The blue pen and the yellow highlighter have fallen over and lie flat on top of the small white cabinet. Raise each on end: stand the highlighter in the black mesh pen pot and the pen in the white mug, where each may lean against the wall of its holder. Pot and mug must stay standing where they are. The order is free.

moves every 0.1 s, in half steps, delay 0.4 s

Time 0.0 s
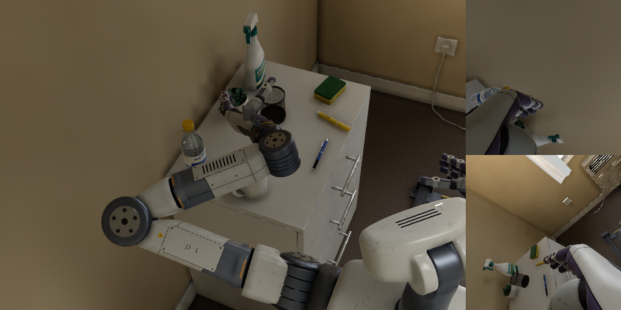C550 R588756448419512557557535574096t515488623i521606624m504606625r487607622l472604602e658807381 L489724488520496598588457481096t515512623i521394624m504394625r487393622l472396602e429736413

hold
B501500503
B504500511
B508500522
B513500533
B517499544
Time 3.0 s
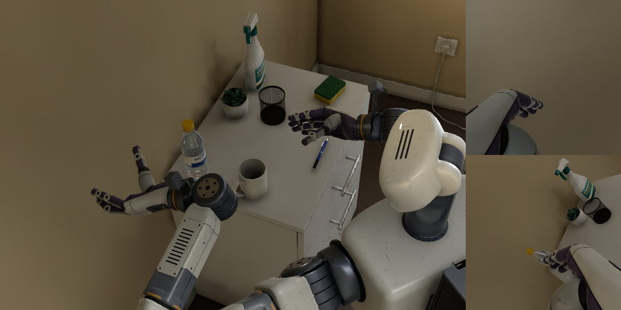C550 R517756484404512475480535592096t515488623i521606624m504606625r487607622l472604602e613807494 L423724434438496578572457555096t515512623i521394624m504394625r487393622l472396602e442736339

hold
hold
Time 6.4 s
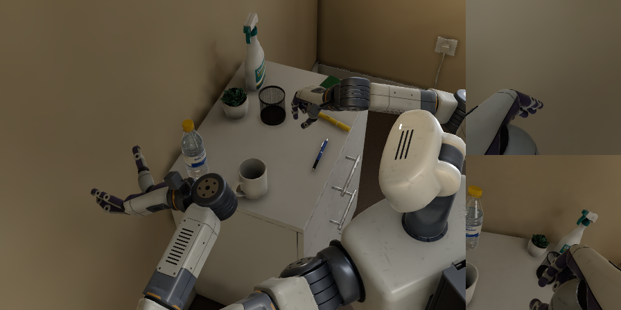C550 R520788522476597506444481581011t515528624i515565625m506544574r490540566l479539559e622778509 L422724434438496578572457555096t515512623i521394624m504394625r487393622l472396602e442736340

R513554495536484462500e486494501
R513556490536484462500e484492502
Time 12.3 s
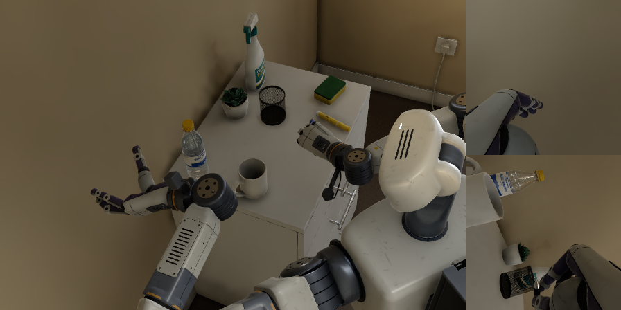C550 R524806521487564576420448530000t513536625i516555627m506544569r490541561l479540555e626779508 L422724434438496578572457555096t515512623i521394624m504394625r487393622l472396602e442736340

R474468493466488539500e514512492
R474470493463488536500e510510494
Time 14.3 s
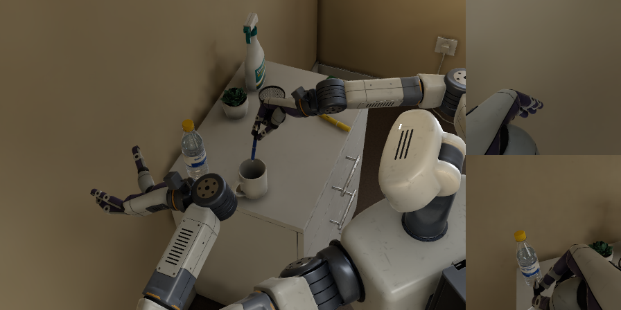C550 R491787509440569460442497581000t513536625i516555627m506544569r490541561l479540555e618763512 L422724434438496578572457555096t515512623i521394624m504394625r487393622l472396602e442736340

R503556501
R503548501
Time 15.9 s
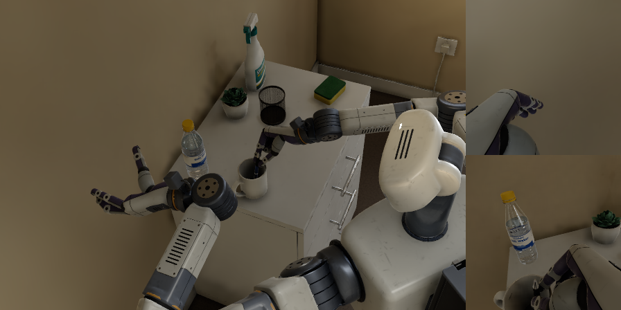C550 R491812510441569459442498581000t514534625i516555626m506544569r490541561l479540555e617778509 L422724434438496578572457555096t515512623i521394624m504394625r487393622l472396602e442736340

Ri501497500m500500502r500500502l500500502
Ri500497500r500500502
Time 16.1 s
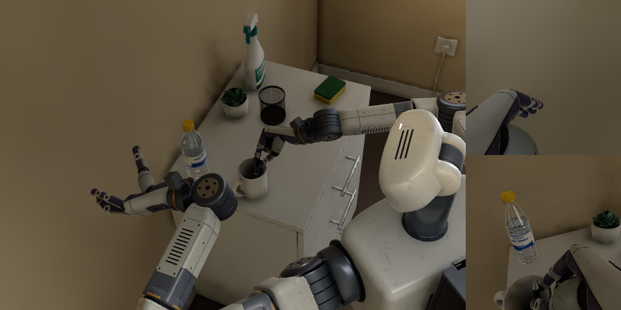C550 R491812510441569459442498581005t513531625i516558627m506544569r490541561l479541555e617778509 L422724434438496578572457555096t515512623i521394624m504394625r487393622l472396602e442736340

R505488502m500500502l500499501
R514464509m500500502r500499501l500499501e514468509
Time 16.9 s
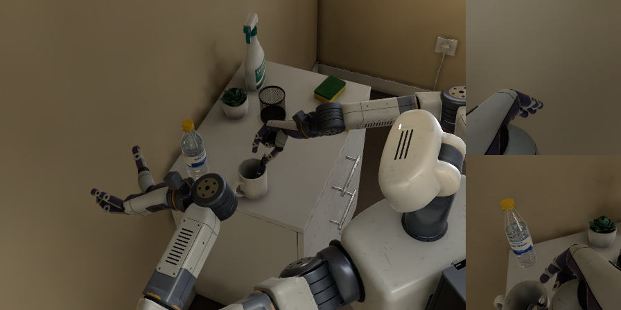C550 R493806512441569459442498581019t515523625i515571625m506543574r490540566l478539559e620773511 L422724434438496578572457555096t515512623i521394624m504394625r487393622l472396602e442736340

R559470535539482523500e567478484
R548482528535484518500e551478486
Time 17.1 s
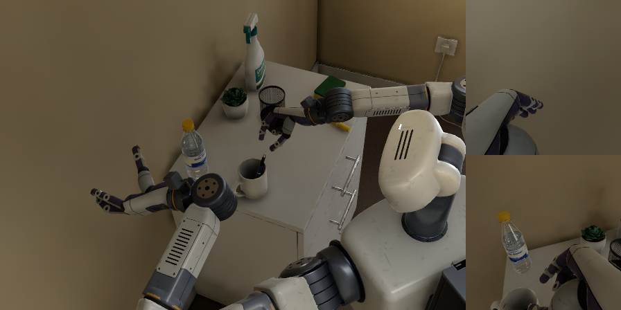C550 R499797516440569460441495581018t515524625i515570626m506543574r490540566l478539559e626768511 L422724434438496578572457555096t515512623i521394624m504394625r487393622l472396602e442736340

R540488525534486514500e544486487
R538494526533488513500e539516484
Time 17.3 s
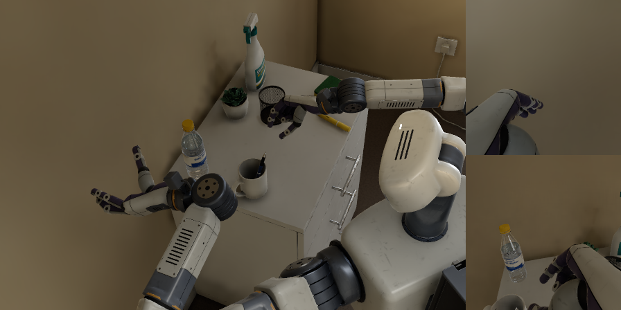C550 R506791520437569465438482576018t515524625i515570626m506543574r490540566l478539559e634765510 L423724434438496578572457555096t515512623i521394624m504394625r487393622l472396602e442736340

R538496526533488513500e534560478
R538498524535486512500e527594470
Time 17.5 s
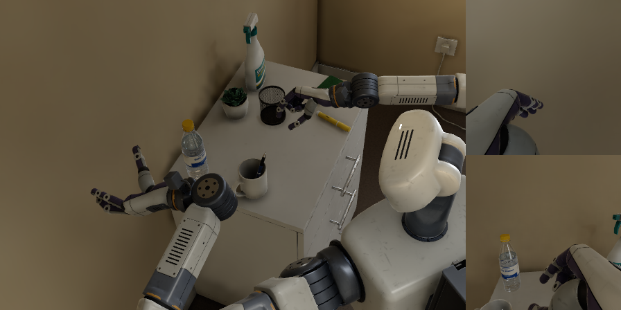C550 R512787524433568471435466568018t515524625i515570626m506543574r490540566l478539559e642763509 L422724434438496578572457555096t515512623i521394624m504394625r487393622l472396602e442736340

R542504524541484511500
R547508526545484510500
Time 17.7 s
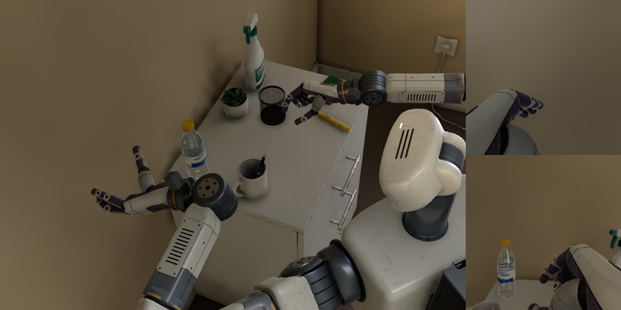C550 R516786527431568475434456561018t515524625i515570626m506543574r490540566l478539559e646761507 L423724434438496578572458555096t515512623i521394624m504394625r487393622l472396602e442736340

R551514529551484510500
R549516530552482507500
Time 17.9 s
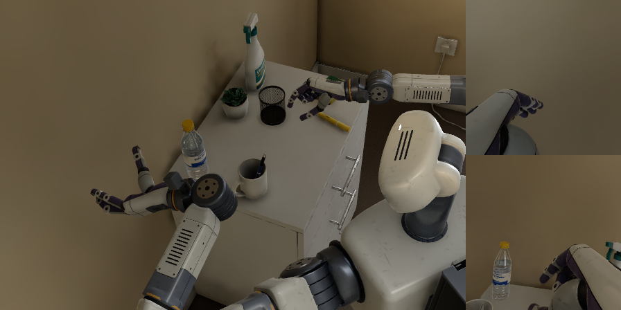C550 R520785530429568480434446553018t515524625i515570626m506543574r490540566l478539559e649766506 L422724434438496578572457555096t515512623i521394624m504394625r487393622l472396602e442737340

R546522529552482505500
R546524529553482503500
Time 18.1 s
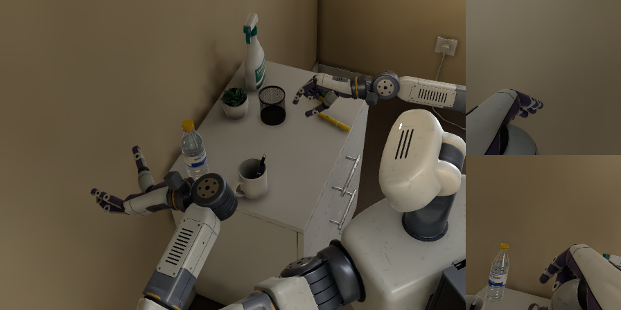C550 R524785532427567486434438542018t515524625i515570626m506543574r490540566l478539559e651776502 L423724434438496578572458555096t515512623i521394624m504394625r487393622l472396602e442736340

R543530526553484498500
R543534526552484496500
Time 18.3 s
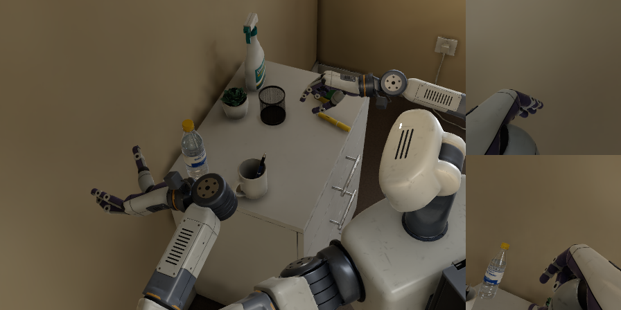C550 R529787535426567493434430527018t515524625i515570626m506543574r490540566l478539559e653785498 L422724434438496578572457555096t515512623i521394624m504394625r487393622l472396602e442736340

R540538525551484493500e501510493
R543540526550484491500e505504496
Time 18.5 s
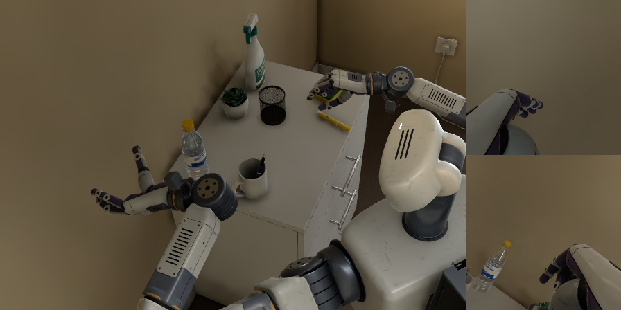C550 R534789539425566500434425510018t515524625i515570626m506543574r490540566l478539559e653791495 L422724434438496578572457555096t515512623i521394624m504394625r487393622l472396602e442736340

R541542527551486488500e506500498
R540548525551486486500e505500496
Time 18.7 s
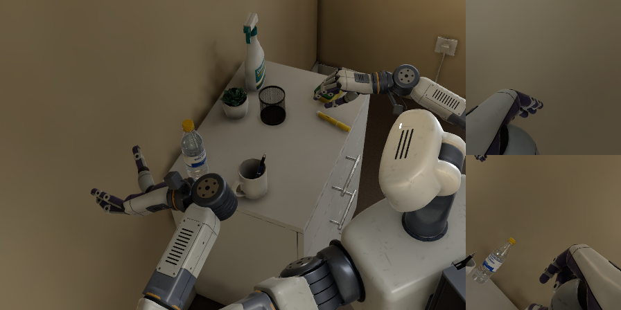C550 R538791542425565508434425492018t515524625i515570626m506543574r490540566l478539559e652795493 L422724434438496578572457555096t515512623i521394624m504394625r487393622l472396602e442736340

R538550524549486483500
R537554522548484481500
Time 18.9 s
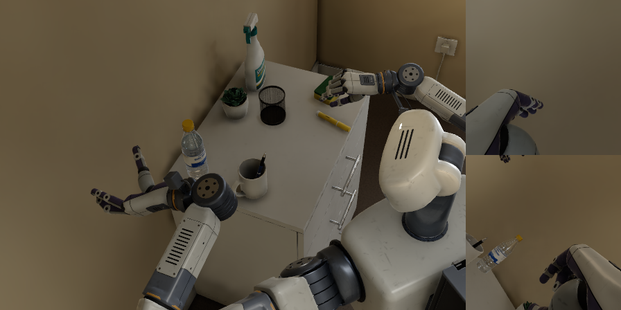C550 R542795544425565515434429476018t515524625i515570626m506543574r490540566l478539559e652797492 L422724434438496578572457555096t515512623i521394624m504394625r487393622l472396602e442736340

R533556519546486480500
R532558520545486478500
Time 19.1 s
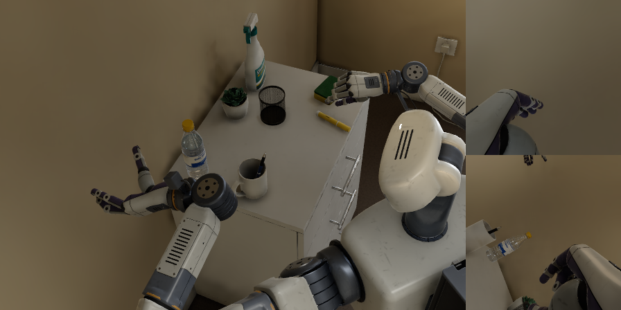C550 R547799547427564523433437460018t515524625i515570626m506543574r490540566l478539559e653797491 L422724434438496578572457555096t515512623i521394624m504394625r487393622l472396602e441737340

R526556516540488477500
R520552513534490478500
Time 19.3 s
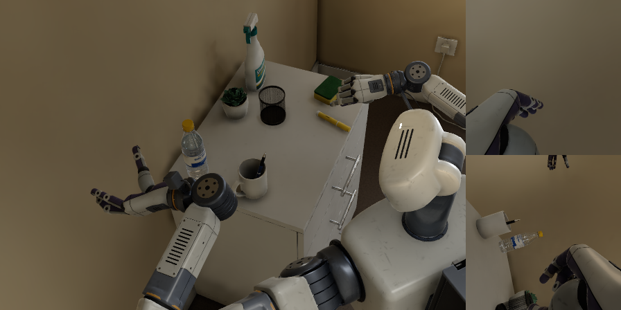C550 R551804550429563531432449447018t515524625i515570626m506543574r490540566l478539559e653797491 L422724434438496578572457555096t515512623i521394624m504394625r487393622l472396602e442736340

R516548509523494482500
R512544508515496490500
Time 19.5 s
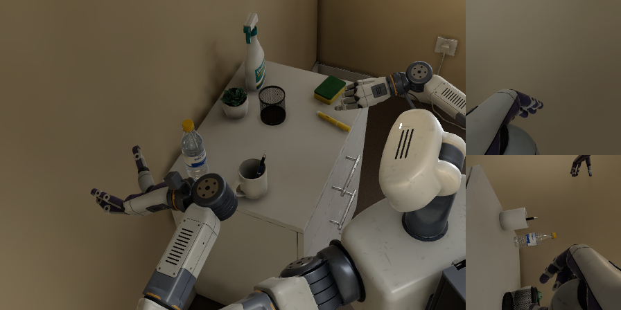C550 R554810552431562537432463437018t515524625i515570626m506543574r490540566l478539559e654797491 L422724434438496578572457555096t515512623i521394624m504394625r487393622l472396602e442736340

R506530504507498495500
R501514502
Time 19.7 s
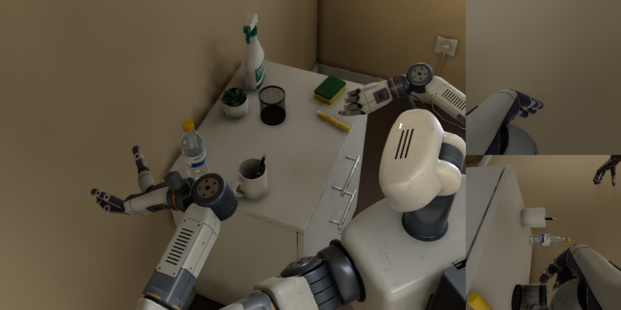C550 R557815554434561544433478429018t515524625i515570626m506543574r490540566l478539559e654796491 L422724434438496578572457555096t515512623i521394624m504394625r487393622l472396602e442736340

R500502500
hold
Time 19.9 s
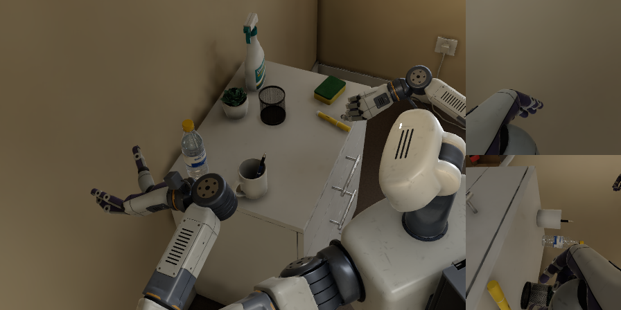C550 R559820555437562547434490426018t515524625i515570626m506543574r490540566l478539559e655797490 L422724434438496578572457555096t515512623i521394624m504394625r487393622l472396602e442736340

hold
R494520500e498502501
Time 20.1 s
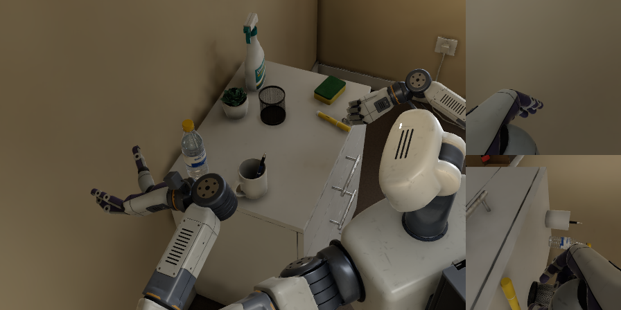C550 R560824556438561549434493425018t515524625i515570626m506543574r490540566l478539559e654797490 L422724434438496578572457555096t515512623i521394624m504394625r487393622l472396602e442736340

R488540503500502500500
R486550503
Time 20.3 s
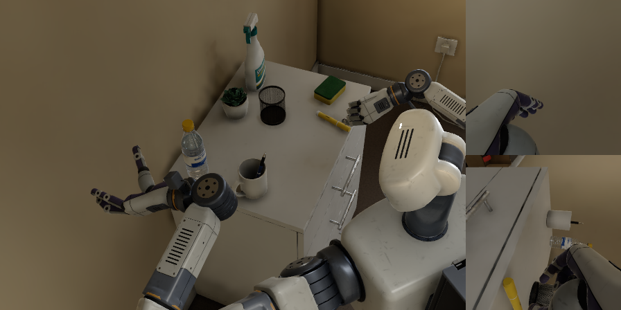C550 R560824556438561549434493425018t515524625i515570626m506543574r490540566l478539559e654798490 L422724434438496578572457555096t515512623i521394624m504394625r487393622l472396602e442736340

R489546504
R494540502
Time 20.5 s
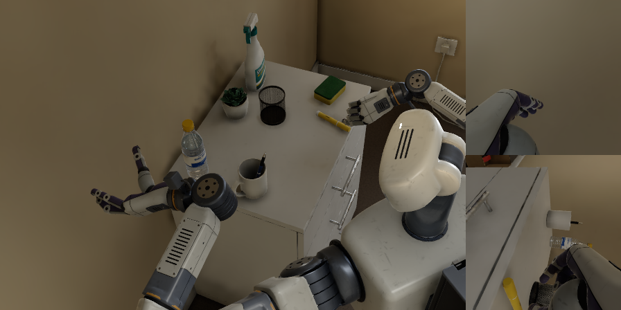C550 R560825556438561549434493425018t515524625i515570626m506543574r490540566l478539559e654797490 L422724434438496578572457555096t515512623i521394624m504394625r487393622l472396602e442736340

R498534501
R500524500
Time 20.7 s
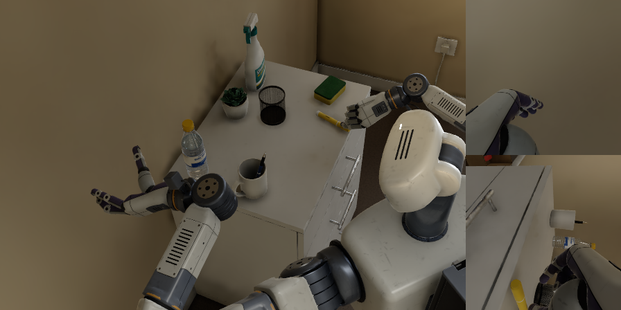C550 R558829556438561549434493425018t515524625i515570626m506543574r490540566l478539559e653798490 L422724434438496578572457555096t515512623i521394624m504394625r487393622l472396602e441737340

R500516500
R500510500
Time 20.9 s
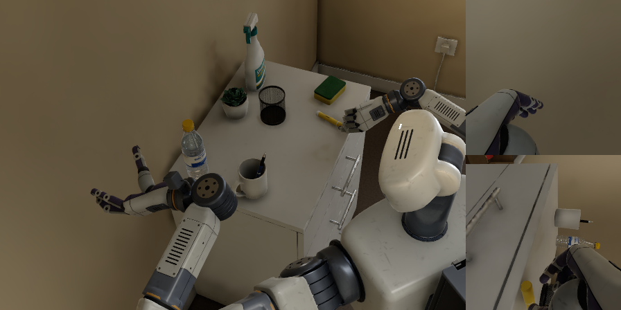C550 R557834557438561549434493426018t515524625i515570626m506543574r490540566l478539559e651800490 L422724434438496578572457555096t515512623i521394624m504394625r487393622l472396602e441737340

Rt503500500
Rt505499500
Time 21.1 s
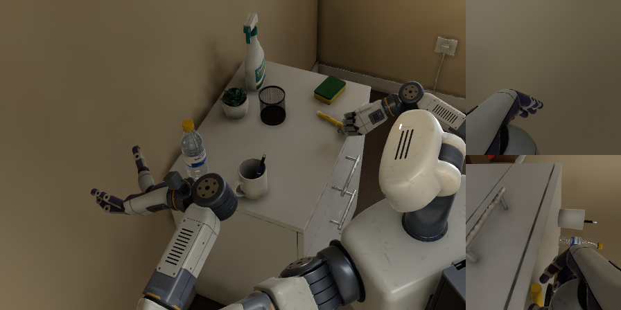C550 R557837557438561549434493426018t514524625i515570626m506543574r490540566l478539559e650802489 L422724434438496578572457555096t515512623i521394624m504394625r487393622l472396602e441737340

R498506501
Rt506499500
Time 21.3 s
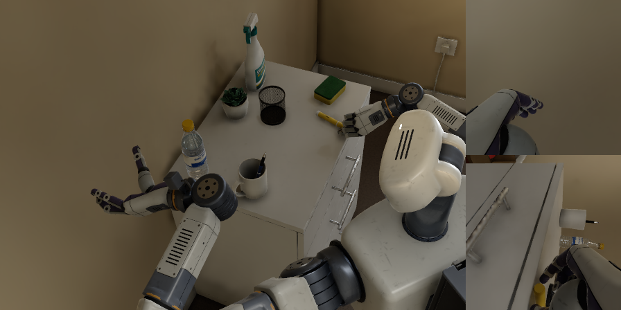C550 R558838557438561550434493426017t512524624i515570626m506543574r490540566l478539559e650802489 L423724434438496578572457555096t515512623i521394624m504394625r487393622l472396602e441737340

Rt504504500i500494500
hold
Rt503504501i500494500
Rt503505501i500494500
Rt503505500i500494500
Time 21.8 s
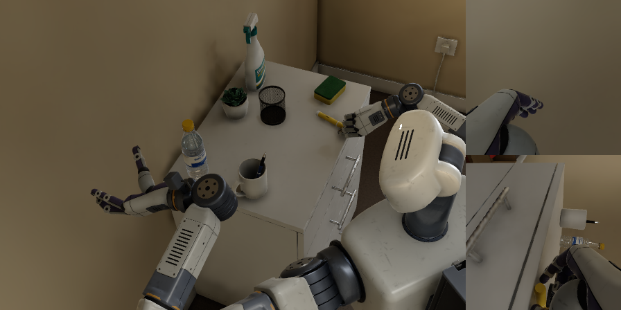C550 R557838557438561550434494426017t512524624i515570626m506543574r490540566l478539559e650802489 L422724434438496578572457555096t515512623i521394624m504394625r487393622l472396602e441737340

Rt504507500i501493500
Rt503508499i501492499
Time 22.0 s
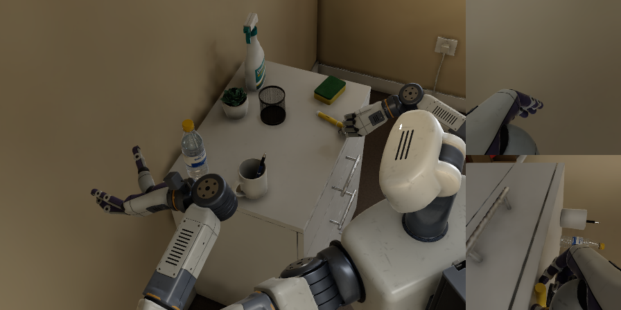C550 R558838557438561550433494426014t512525624i515566626m506543574r490540566l478539559e650802489 L423724434438496578572457555096t515512623i521394624m504394625r487393622l472396602e441737340

Ri501491499
Rt503502500i501494499
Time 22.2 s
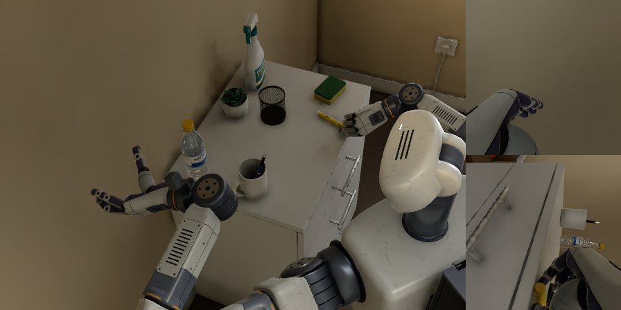C550 R558838557438561550433494426012t512526625i515564626m506543574r490540566l478539559e650802489 L423724434438496578572457555096t515512623i521394624m504394625r487393622l472396602e441737340

Rt503506498i502490497m500500499r500500499
Rt503511497i502486495m500500497r500500497l501500498
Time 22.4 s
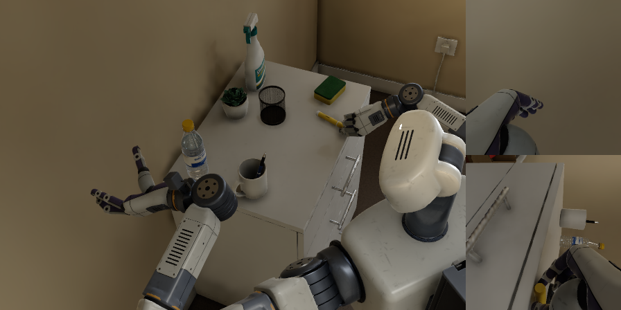C550 R557838557438561550434493426008t512529625i515562626m506543574r490540566l478539559e650803489 L422724434438496578572457555096t515512623i521394624m504394625r487393622l472396602e441737340

Rt504515496i503484494
R501504502t503514496m500500497r500500497l501501497
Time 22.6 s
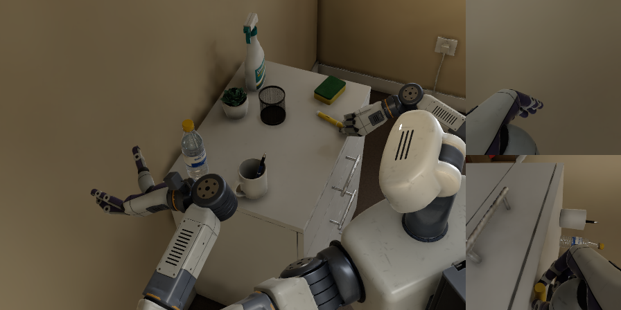C550 R557838557438561550434493425005t512532625i515560627m506543574r490540566l478539559e650803489 L422724434438496578572457555096t515512623i521394624m504394625r487393622l472396602e441737340

R501496502t503514496i503484494m500500497r500500497
R500482500m500500497l500500498
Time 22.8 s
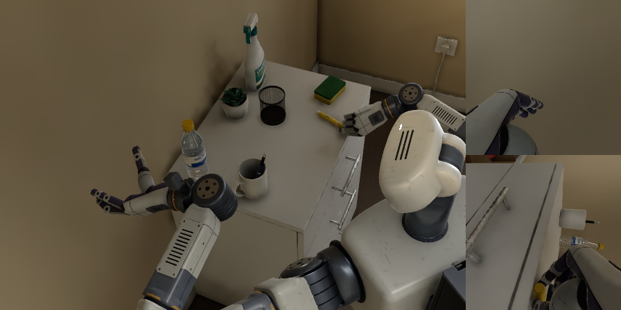C550 R557838557438561549434493425005t513531625i515560627m506543574r490540566l478539559e650803489 L422724434438496578572457555096t515512623i521394624m504394625r487393622l472396602e441737340

R500466500m500500497r500500497l500500498
R500446500t502510497i501489496m500500497l500500498
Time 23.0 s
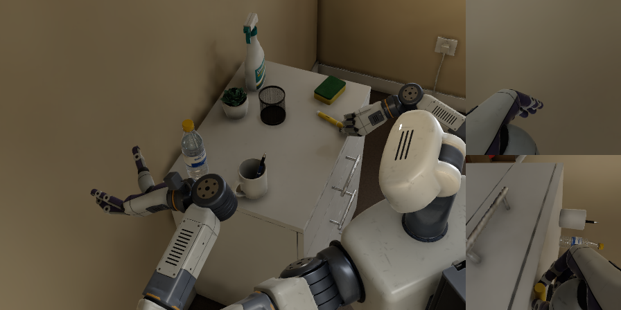C550 R557838557438561549434493425004t513532624i516559626m506544572r490540564l479539558e650803489 L422724434438496578572457555096t515512623i521394624m504394625r487393622l472396602e441737340

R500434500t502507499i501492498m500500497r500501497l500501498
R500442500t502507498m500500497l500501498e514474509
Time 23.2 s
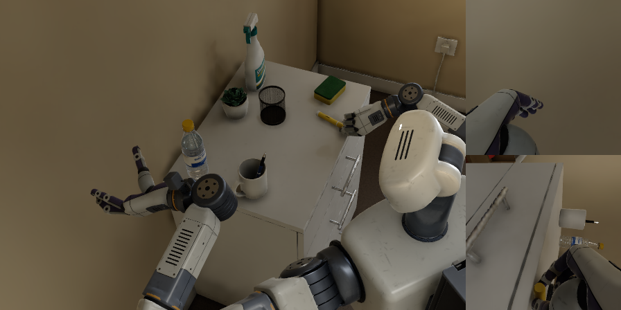C550 R557838557438561549434493426004t513532624i516559626m506544570r490540562l479540556e650802489 L422724434438496578572457555096t515512623i521394624m504394625r487393622l472396602e441737340

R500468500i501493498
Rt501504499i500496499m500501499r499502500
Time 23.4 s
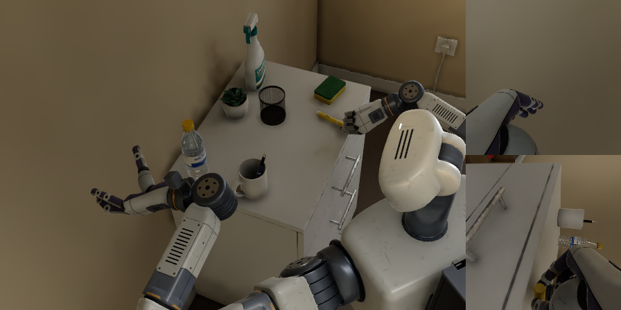C550 R557835557438561549434493426004t513532624i516558626m506544569r491540561l479540555e650801489 L422724434438496578572457555096t515512623i521394624m504394625r487393622l472396602e441737340

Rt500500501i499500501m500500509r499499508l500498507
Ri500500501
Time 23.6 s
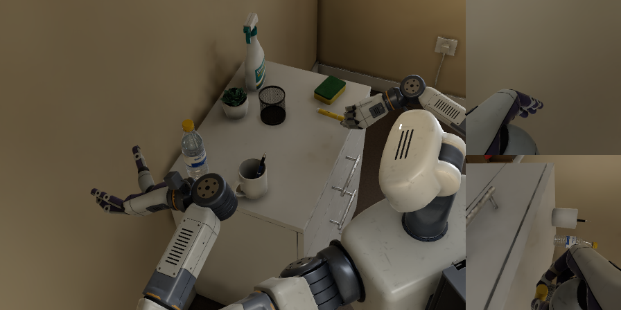C550 R557828557438561549434493426003t514532624i516557626m506544567r491540559l479540554e652799490 L422724434438496578572457555096t515512623i521394624m504394625r487393622l472396602e441737340

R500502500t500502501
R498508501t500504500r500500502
